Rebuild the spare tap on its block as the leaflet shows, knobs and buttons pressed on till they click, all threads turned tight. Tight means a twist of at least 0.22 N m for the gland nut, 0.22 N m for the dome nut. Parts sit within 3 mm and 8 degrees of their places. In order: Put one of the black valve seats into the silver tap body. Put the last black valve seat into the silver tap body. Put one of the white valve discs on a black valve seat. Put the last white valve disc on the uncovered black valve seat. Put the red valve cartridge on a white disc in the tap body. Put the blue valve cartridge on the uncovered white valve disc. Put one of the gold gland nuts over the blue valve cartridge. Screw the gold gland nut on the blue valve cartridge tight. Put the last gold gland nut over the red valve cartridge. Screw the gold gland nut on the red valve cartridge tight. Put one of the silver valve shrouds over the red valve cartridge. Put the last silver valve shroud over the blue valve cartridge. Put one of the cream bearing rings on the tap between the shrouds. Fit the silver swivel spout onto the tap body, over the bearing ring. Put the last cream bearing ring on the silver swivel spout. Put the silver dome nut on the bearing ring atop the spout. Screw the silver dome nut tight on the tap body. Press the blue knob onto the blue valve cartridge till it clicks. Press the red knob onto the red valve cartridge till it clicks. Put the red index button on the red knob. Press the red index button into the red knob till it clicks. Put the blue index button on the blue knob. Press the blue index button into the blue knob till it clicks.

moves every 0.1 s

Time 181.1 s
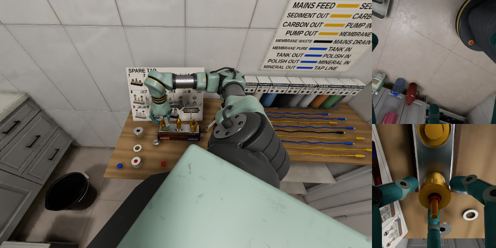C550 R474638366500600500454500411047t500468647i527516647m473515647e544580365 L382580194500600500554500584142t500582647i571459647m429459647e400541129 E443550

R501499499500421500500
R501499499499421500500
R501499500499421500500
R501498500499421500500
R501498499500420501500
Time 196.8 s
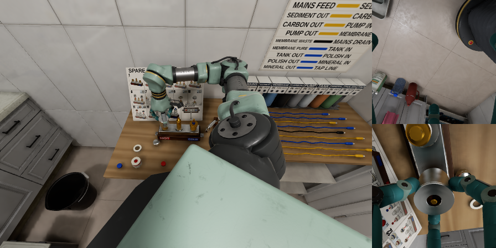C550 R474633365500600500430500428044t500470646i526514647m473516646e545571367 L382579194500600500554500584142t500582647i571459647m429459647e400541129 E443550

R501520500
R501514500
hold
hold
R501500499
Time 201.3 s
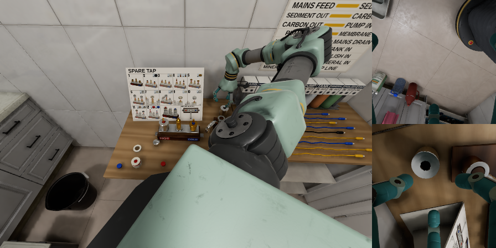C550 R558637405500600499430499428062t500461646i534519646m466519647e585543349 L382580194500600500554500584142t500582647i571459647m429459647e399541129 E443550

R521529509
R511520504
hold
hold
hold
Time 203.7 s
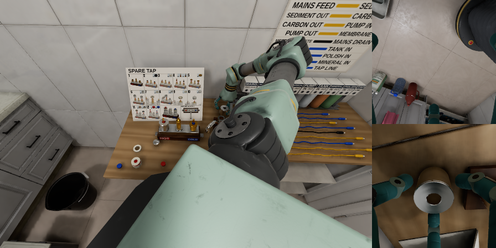C550 R561654406500600500430500428061t500461646i534519646m466519647e579551354 L382580194500600500554500584142t500582647i571459647m429459647e399541129 E443550

Ri496498500m505498500
Rt500505500m505498500
Rt500504500i496498500m505497500
Rt500504500i496498500m504497500
Rt500504500i496498500m504497500
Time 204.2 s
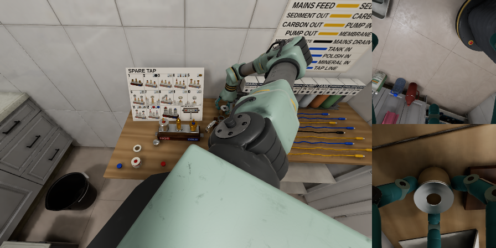C550 R561654406500600500430500428047t500468647i528516646m473516647e579551354 L382580194500600500554500584142t500582647i571459647m429459647e399541129 E443550

Rt500504500i496498500m505497500
Rt500501500i498499500m503498499
Rt500505498i493496498m508495497
Rt500510496i488493495m513492494
Rt500511496i486492495m514492494
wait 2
R500488499
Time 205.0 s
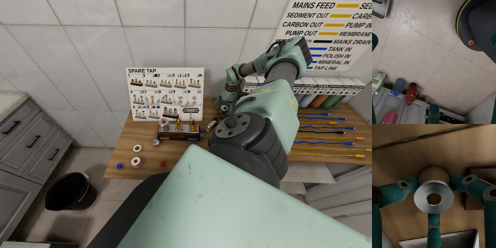C550 R561654406500600500430500428044t500470646i527515646m475515646e579551354 L382580194500600500554500584142t500582647i571459647m429459647e399541129 E443550

R499476499
R495460497
R488449496
R477443492e514482488
R466442489
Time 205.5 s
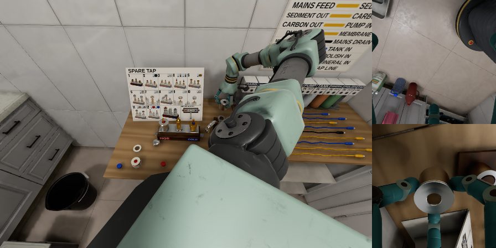C550 R557638405500600500430500428044t500470646i527515646m475515646e583545351 L382580194500600500554500584142t500582647i571459647m429459647e399541129 E443550

R454448486
R446455484
R439464482
R435471481
R432477480
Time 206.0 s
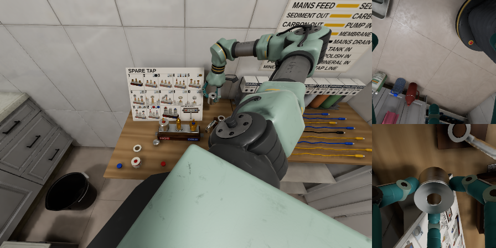C550 R536623399500600500430500428044t500470646i527515646m475515646e583542350 L382580194500600500554500584142t500582647i571459647m429459647e399541129 E443550

R431481480
R431485480
R433487480
R439491482
R447494484
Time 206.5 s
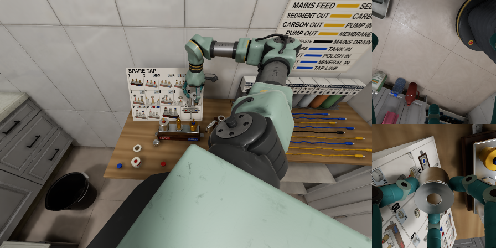C550 R510619392500600500430500428044t500470646i527515646m475515646e573551358 L382580194500600500554500584142t500582647i571459647m429459647e399541129 E443550

R458500487
R470504490
R482504494
hold
R497500498
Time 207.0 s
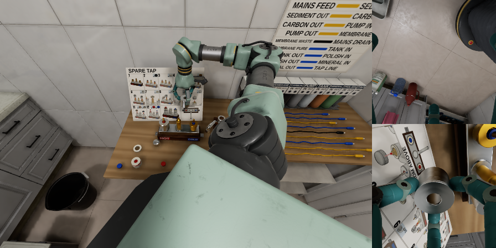C550 R501620390500600500430500428044t500470646i527515646m475515646e565557362 L382580194500600500554500584142t500582647i571459647m429459647e400541128 E443550

hold
hold
B500500499
B497504491
B492510475
B487517456
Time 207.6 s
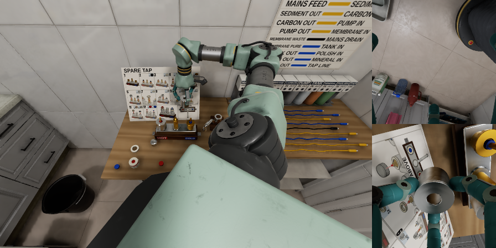C551 R501620389500600500430500428044t500470646i527515646m475515646e563557362 L382580193500600500554500584142t500582647i571459647m429459647e402541126 E443550

B483523441
B481527433
B481527432
B482524438
B485520449
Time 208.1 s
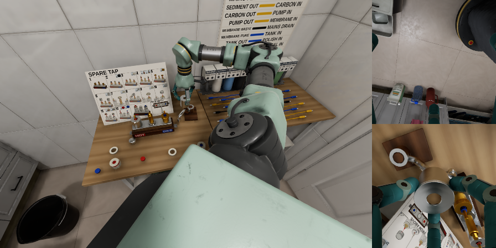C550 R500619390500600500430500428044t500470646i527515646m475515646e562557365 L382580194500600500554500584142t500582647i571459647m429459647e401541129 E443550

B490514465
B496506483
hold
hold
hold
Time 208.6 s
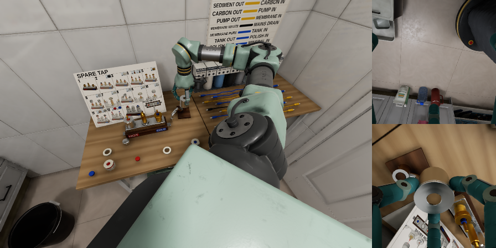C551 R500620390500600500430500428044t500470646i527515646m475515646e565558362 L382580194500600500554500584142t500582647i571459647m429459647e400541128 E443550

hold
hold
hold
hold
hold
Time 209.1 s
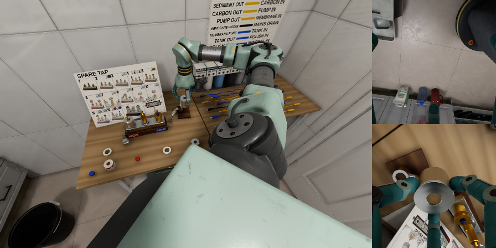C550 R500620390500600500430500428044t500470646i527515646m475515646e565557362 L382580194500600500554500584142t500582647i571459647m429459647e400541129 E443550

hold
hold
hold
hold
R496493497
R490488496
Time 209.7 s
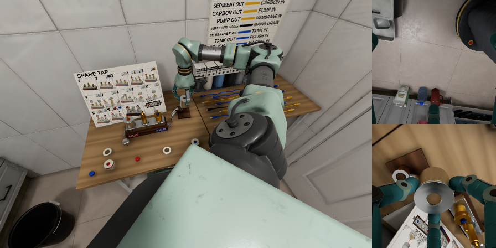C550 R500620390500600500430500428044t500470646i527515646m475515646e565557362 L382580194500600500554500584142t500582647i571459647m429459647e400541129 E443550

R478484493
R466483489
R453485486
R445487483500500499500
R441490482
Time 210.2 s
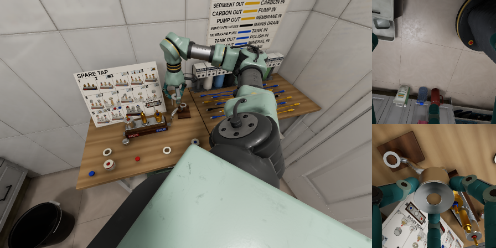C550 R487614386500600500430500428044t500470646i527515646m475515646e554562366 L382580194500600500554500584142t500582647i571459647m429459647e399541129 E443550

R442493482
R447496484
R455500486500500500500
R466505489
R477508492
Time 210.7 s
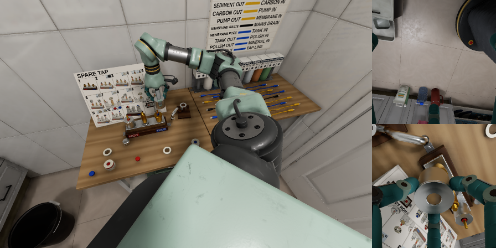C550 R468614381501600500430501428044t500470646i527515646m475515646e536567369 L382580193500600500554500584142t500582647i571459647m429459647e400541128 E443550

R487507495
R494505497
hold
R500500499
hold
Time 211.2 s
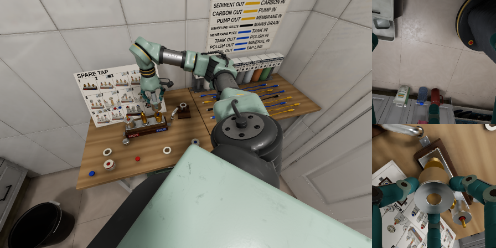C550 R464616379501600500430501428044t500470646i527515646m475515646e532569369 L382580193500600500554500584142t500582647i571459647m429459647e400541128 E443550

hold
hold
hold
R502499500i486493494m513492495
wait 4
R501501499
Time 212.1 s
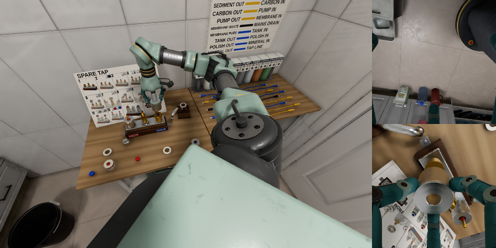C550 R464616380501600500430501428044t500470646i526515646m474514646e533569369 L382580193500600500554500584142t500582647i571459647m429459647e400541128 E443550

R501504498501500500500
R501510498
R501514498
R501517499
R501517499
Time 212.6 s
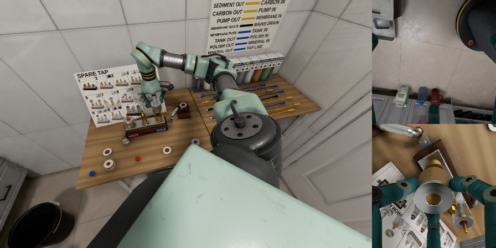C550 R465620379501600500430501428044t500470646i526515646m474514646e533571368 L382580193500600500554500584142t500582647i571459647m429459647e400541128 E443550

R501518500
R501517499i487492495m514493495
R501514499
R501510499
R501507500
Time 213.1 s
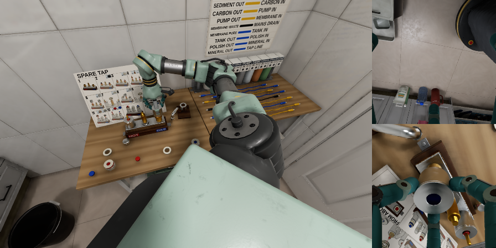C550 R465627379501600500430501428044t500470646i527515646m474514646e533574368 L382580193500600500554500584142t500582647i571459647m429459647e400541128 E443550

R501507500
R501511500
R501517499
R501522499
R501523499
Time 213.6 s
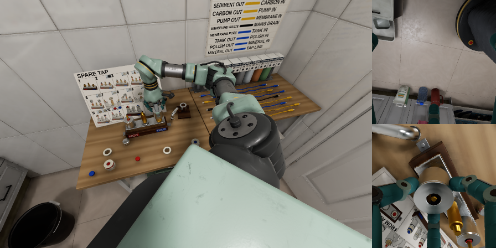C550 R465632379501600500430501428044t500470646i527515646m474514646e533576367 L382580193500600500554500584142t500582647i571459647m429459647e400541128 E443550

R501520499
R501514499
hold
hold
hold
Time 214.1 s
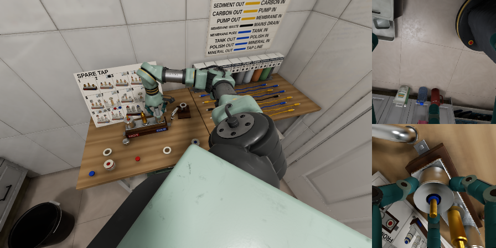C550 R465638379501600500430501428044t500470646i527515646m474514646e533579366 L382580193500600500554500584142t500582647i571459647m429459647e400541128 E443550

hold
Rt500508498i490494497m510495497
Rt500503499i497498499m504498499
Rt500499500i501500500m499500500
Rt500498500i502501500m498501500
Rt500497500i502501500m497501500
Rt500496500i503502500m497502500
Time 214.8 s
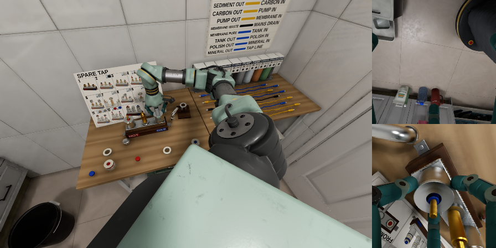C550 R465638379501600500430501428049t500467646i529516646m472516647e533579366 L382580193500600500554500584142t500582647i571459647m429459647e400541128 E443550

R501499500t500497500m497502500
Rt500498500m497502500
Rt500499500i501501500
Rt500499500
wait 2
R501489499
R502480497500499501500t500503500i498499500m502499499
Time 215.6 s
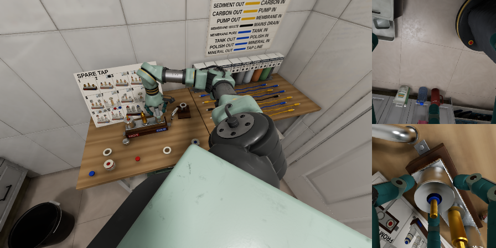C550 R465638379501600500430501428057t500463646i531518646m468518647e533579366 L382580193500600500554500584142t500582647i571459647m429459647e400541128 E443550

R505476486500497501500i496498499m505497498
R510480471500496501500t500502500i498499500m502499500
R516492455500495500500t500503499i496498499m505498499
R520504444500494500500t500500501i500500501m499501501
R522514438499494500500
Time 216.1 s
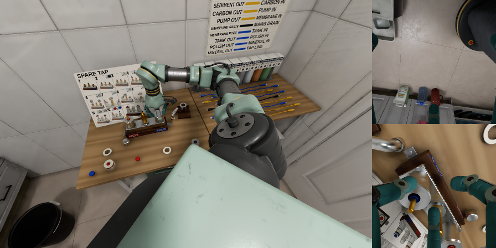C550 R468632369500600501434501425048t500467646i528516646m472516646e538577366 L382580193500600500554500584142t500582647i571459647m429459647e400541128 E443550

R522519437499493500500t500499501
R521524439499494500500
R520526443499494500500
R518529451499494500500
R514530461499495500500
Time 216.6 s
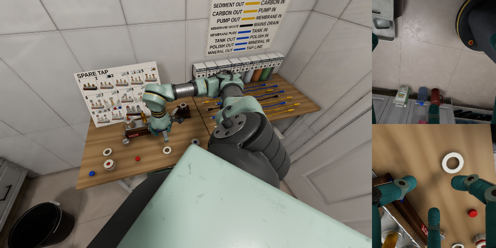C550 R475641347500600501440501420051t500466647i529517647m471517647e543582364 L382580194500600500554500584142t500582647i571459647m429459647e400541129 E443550

R510528473500496500500
R506525483500497500500
R504517491
hold
hold
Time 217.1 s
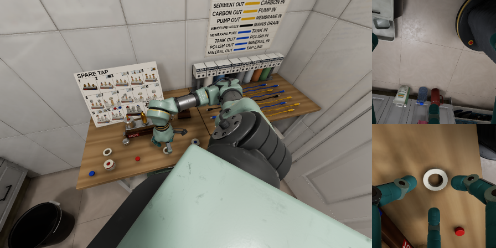C550 R478650339500600501444501417051t500466647i529517647m471517647e544588362 L382580194500600500554500584142t500582647i571459647m429459647e400541129 E443550

R501500499
hold
hold
R500506499
R500514498
R500521498
